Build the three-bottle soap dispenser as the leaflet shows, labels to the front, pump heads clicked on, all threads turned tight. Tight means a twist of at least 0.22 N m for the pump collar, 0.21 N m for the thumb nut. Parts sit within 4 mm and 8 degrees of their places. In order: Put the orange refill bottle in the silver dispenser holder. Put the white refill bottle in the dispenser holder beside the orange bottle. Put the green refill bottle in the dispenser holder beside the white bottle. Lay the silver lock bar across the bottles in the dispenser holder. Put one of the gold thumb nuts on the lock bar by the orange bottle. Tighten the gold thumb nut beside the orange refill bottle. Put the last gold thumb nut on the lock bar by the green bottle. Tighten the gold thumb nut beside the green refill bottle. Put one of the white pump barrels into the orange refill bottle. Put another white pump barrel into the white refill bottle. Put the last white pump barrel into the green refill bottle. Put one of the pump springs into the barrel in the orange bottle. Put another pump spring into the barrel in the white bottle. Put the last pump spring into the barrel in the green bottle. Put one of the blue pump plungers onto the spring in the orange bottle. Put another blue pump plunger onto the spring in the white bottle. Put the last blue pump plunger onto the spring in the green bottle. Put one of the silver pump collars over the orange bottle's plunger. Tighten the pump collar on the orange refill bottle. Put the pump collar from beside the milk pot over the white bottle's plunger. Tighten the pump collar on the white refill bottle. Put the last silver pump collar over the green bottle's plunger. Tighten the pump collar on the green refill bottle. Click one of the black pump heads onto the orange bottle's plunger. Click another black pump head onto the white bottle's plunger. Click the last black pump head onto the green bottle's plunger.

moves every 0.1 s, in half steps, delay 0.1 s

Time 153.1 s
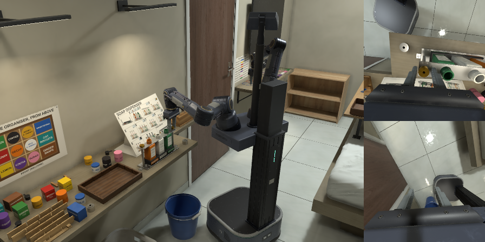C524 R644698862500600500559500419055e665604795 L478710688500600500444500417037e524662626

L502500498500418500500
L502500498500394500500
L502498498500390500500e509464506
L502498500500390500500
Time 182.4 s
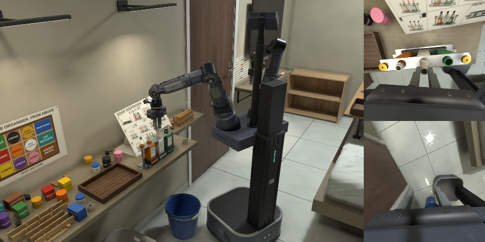C524 R644698862500600500559500419055e665604795 L458697660500600500572500569019e532612653

L502512500
L500510500
L500510500
L502510498
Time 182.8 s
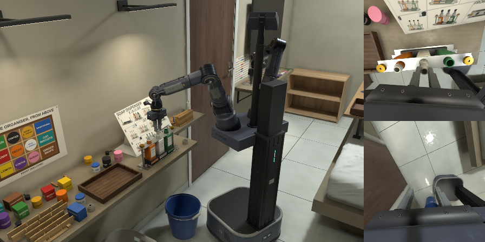C524 R644698862499600500559500419055e665604795 L458699660500600500572500569019e531613653

L502512498
L502512498
L500510500
L500510500
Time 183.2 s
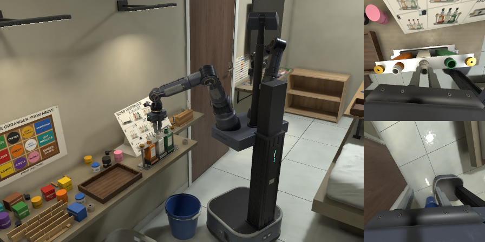C524 R644698862499600500559500419055e665604795 L458702660500600500572500569019e531614652

L502510500
L502512498
L502510498
hold
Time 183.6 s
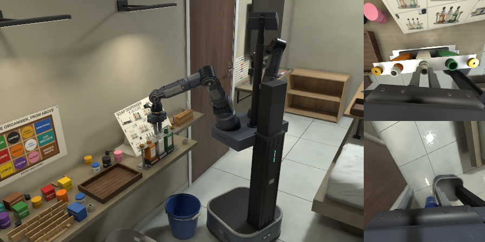C524 R644698862499600500559500419055e665604795 L458704660500600500572500569019e530615651

hold
L500500500500500500513
hold
hold
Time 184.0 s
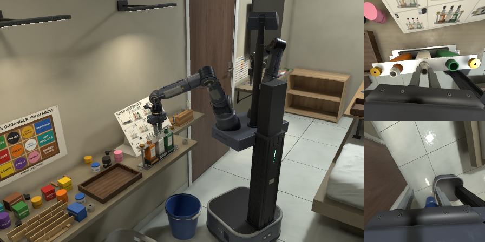C524 R644698862499600500559500419055e665604795 L458705660500600500572500569019e530616651

hold
hold
L502488498
L502468498500500500507
L506446511500504500500
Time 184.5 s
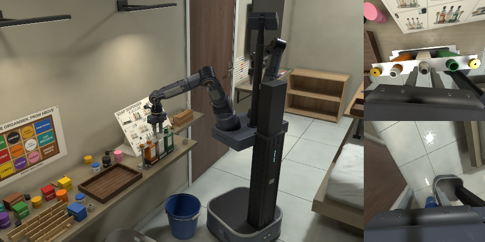C524 R644698862500600500559500419055e665604795 L458705660500600500572500569032e530616651

L514432532500510500500
L525446565500518500500
L538476598500528500500
L543500620500536500500
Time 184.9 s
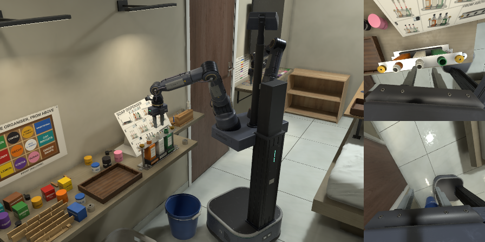C524 R644698861500600500559500419055e665604795 L461693667500600500577500564039e534609657

L546506627500538498500
L548506629500538498500
L546506627502536500500
L547508625502536500500
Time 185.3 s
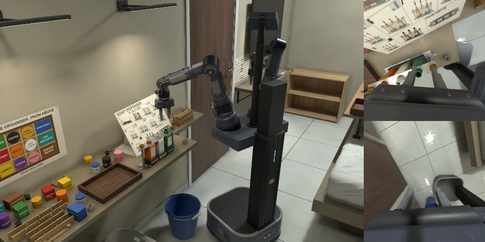C524 R644698862500600500559500419055e665604795 L469694692500600500591500543039e536604665

L547506625502536500500
L548506629500538500500
L546506627500536498500
L548506629502538498500
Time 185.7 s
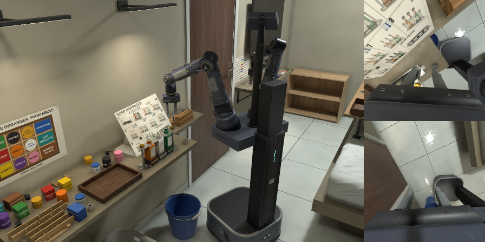C524 R644698862500600500559500419055e665604795 L479695718500600500598500518039e533600676

L546504629502538500500
L544504626502538500500
L544506628502536500500
L544506626502536498500e519504602
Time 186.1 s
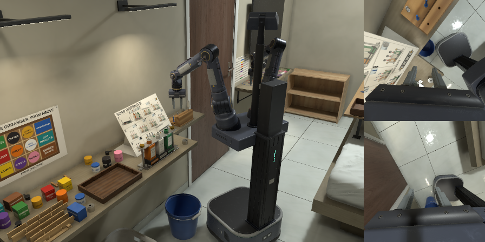C524 R644698862500600500559500419055e665604795 L488697745500600499600500491039e537595702

L546506629502538500500e520510598
L544506626502536500500e517516592
L544506626502536500500e514522587
L541504622502536498500e511524582
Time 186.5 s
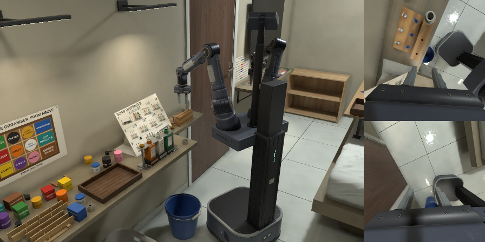C524 R644698862500600500559500419055e665604795 L497699771500600499594500466039e541597723

L540504615502534498500
L531504593502528500500
L523502564502520500500
L511498533502510500500
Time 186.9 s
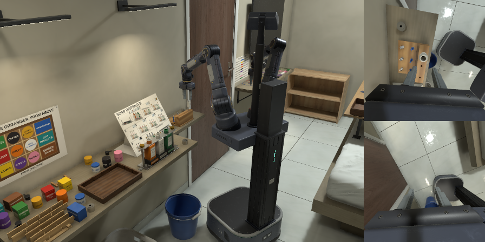C524 R644698862499600500559500419055e665604795 L505700795500600499583499445039e543602738

L504498511
hold
hold
hold
hold
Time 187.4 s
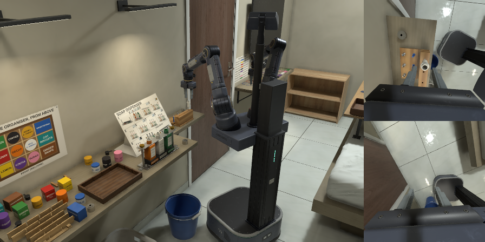C524 R645698862499600500559500419055e665604794 L507700799500600500581500441039e543603741

L499498496
L497498495
hold
hold
hold
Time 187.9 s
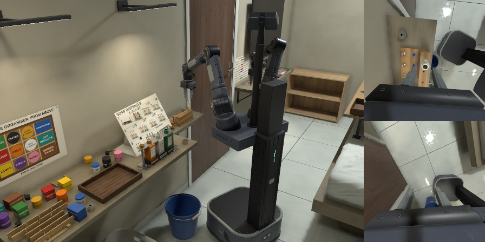C524 R644698862499600500559500419055e665604795 L507700799500600500581500441039e543603741

L499514496
L501528494
L501538494
L501534494500500498461
L501520496
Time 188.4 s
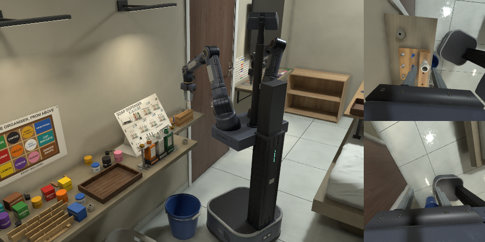C524 R644698862499600500559500419055e665604795 L507705799500600500581500441039e542604743

hold
L500500498
hold
hold
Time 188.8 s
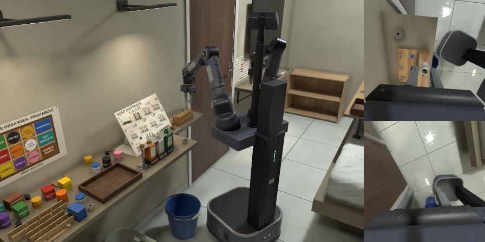C524 R644698862499600500559500419055e665604795 L507708798501600500581499441022e542605744

L500496498
L501480496
L499460496
L498434498e511484476
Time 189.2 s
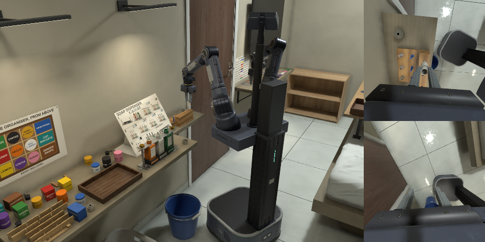C524 R644698862499600500559500419055e665604795 L507706798501600500581499441019e542605743

L500416498e515482470
L500408492
L494410478500496500500
L483428447500484500500
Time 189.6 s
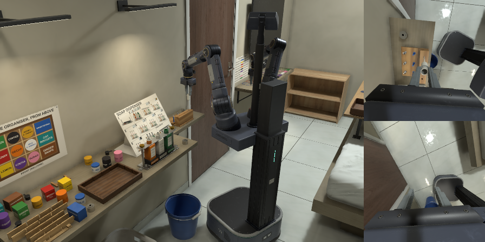C524 R645698862499600500559500419055e665604795 L507691798501600500581500441019e544601736

L474446412500474500500
L466464384500466500500
L462474375498464500500
L460478373498462500500
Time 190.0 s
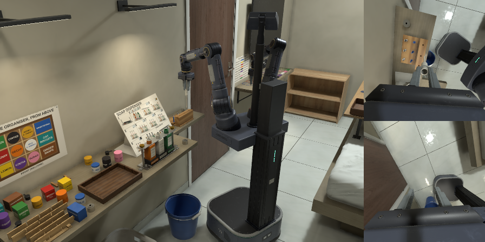C524 R645698862499600500559500419055e665604795 L502679783500600501589500455019e543595720

L460478373498462500500
L461478369498462500500
L461478371498462500500
L462478373500462502500
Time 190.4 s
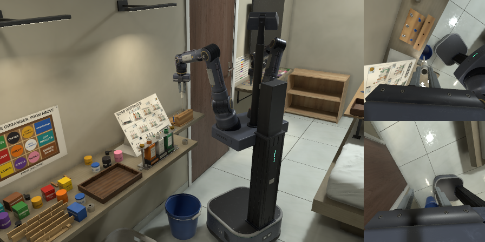C524 R644698862499600500559500419055e665604795 L494674757501600500598499480019e537595695

L462478373500464502500e453562357
L461478371498462500500e470564373
L461478369498462500500
L461478371498462500500
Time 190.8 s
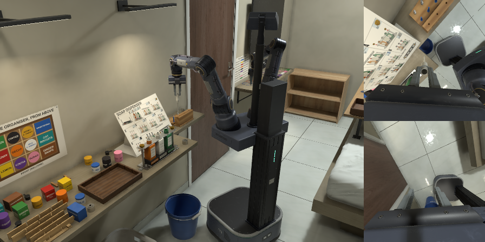C524 R644698862499600500559500419055e665604795 L487670732501600501600499506019e528606665

L462476373498462502500
L462476373498462502500
L462476373498462500500e532524456
L462476373498462500500e528520465
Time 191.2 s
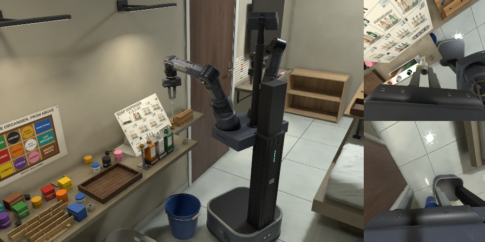C524 R644698862499600500559500419055e665604795 L479666706500600500595500532019e533615650

L462482375498462500500
L468506395498468502500
L477534419500476502500
L487562454500488502500e507520479
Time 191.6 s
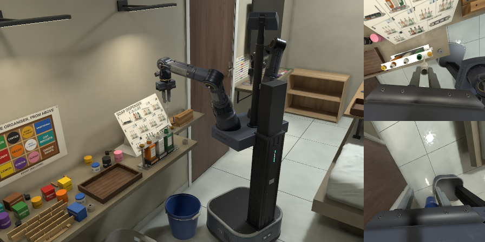C524 R644698862499600500559500419055e665604795 L471664681501600500583499555019e538618644

L496582481e498522479
L498592498e494522482
L500590500e491522484
L500570500e492518488
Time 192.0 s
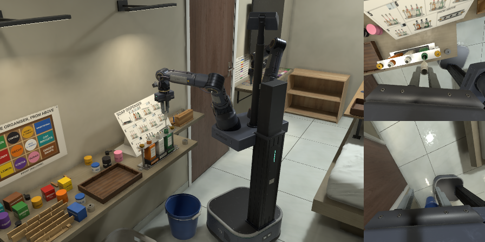C524 R644698862499600500559500419055e665604795 L470680676501600500580500560019e539622640

L502550500e494514490
L502528500
hold
hold
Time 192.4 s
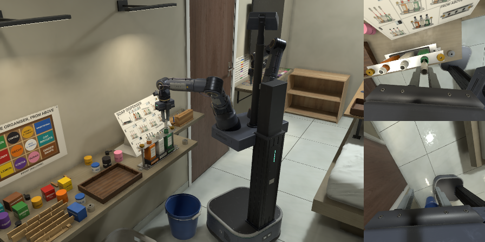C524 R644698862499600500559500419055e665604795 L470692676500600500580500560019e537625638

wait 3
L502500500
hold
L502498500
hold
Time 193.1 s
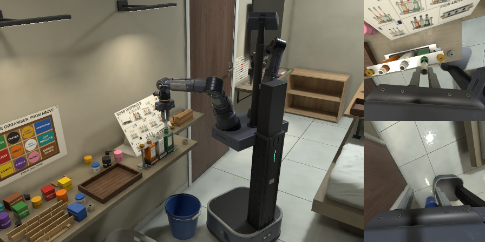C524 R644698862499600500559500419055e665604795 L470692676500600500580500560019e537625638

hold
L502500500
L502504500
L500508502
L500510502
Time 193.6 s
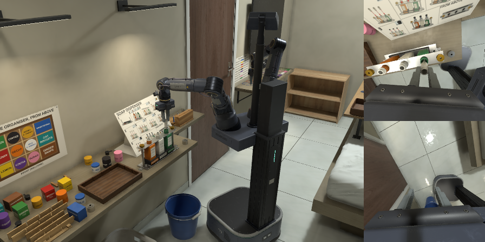C524 R644698862499600500559500419055e665604795 L470692676500600500580500560019e537625638

L500510500
L502512498
L502512498
L502510500
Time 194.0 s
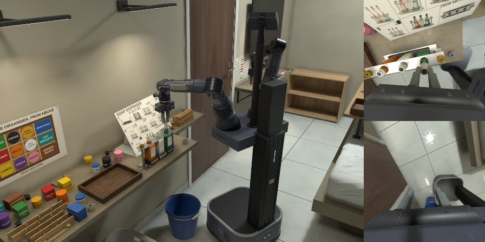C524 R644698862499600500559500419055e665604795 L470694676500600500580500560019e537626638

L500510500
L500512500
L500512498
L502510498
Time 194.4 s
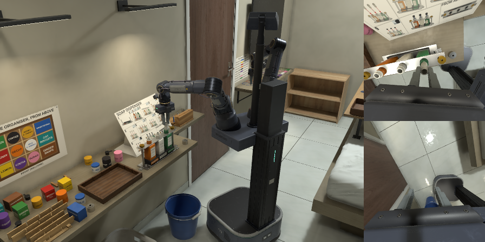C524 R644698862499600500559500419055e665604795 L470697677500600500580500560019e536626638

L502510498
L502512500
L500512500
L500512500
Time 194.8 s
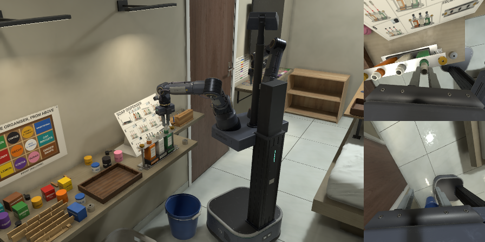C524 R644698862499600500559500419055e665604795 L470699677500600500580500560019e536627637

L500510498
L502510498
L502510498
L502512500
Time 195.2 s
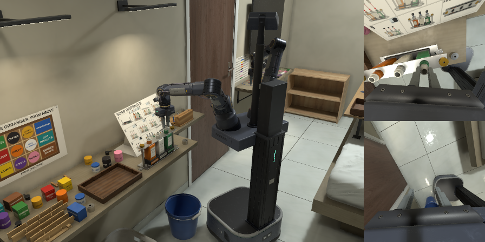C524 R644698862499600500559500419055e665604795 L470702676500600500580500560019e535628637

L500512500
L500510500
L500510498
L502508498
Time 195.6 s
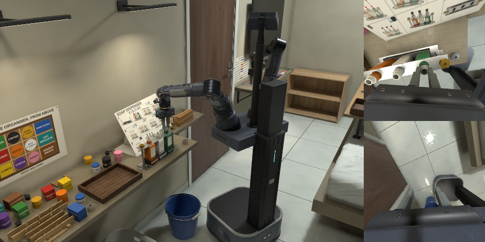C524 R644698862499600500559500419055e665604795 L469704677500600500580500560019e534628637

hold
hold
hold
Le502488509
Le505458532
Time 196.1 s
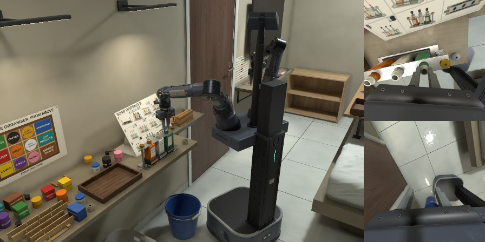C524 R644698862499600500559500419055e665604795 L470705677500600500580500560019e534628636

Le507434555
Le506426567
Le503432572
L500502500e500440574
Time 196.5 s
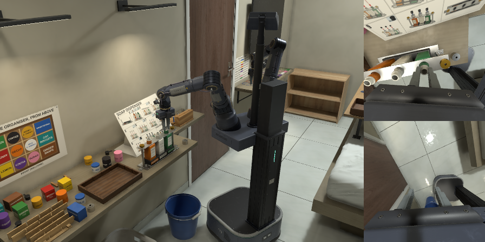C524 R644698862499600500559500419055e665604795 L470705677500600500580500560019e535617646

Le498448577
Le496454575
Le494460574
Le491468568
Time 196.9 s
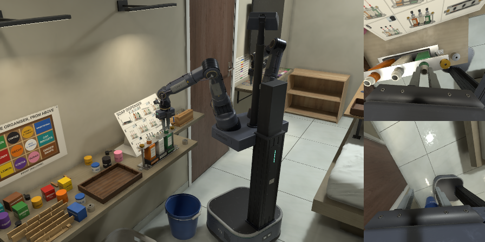C524 R644698862499600500559500419055e665604795 L469705677500600500580500560019e535606661

Le491476561
Le493484543
hold
hold
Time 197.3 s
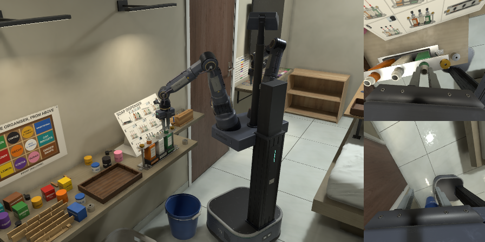C524 R644698862499600500559500419055e665604795 L469705677500600500580500560019e533601674

L502502498
hold
L500500498
hold
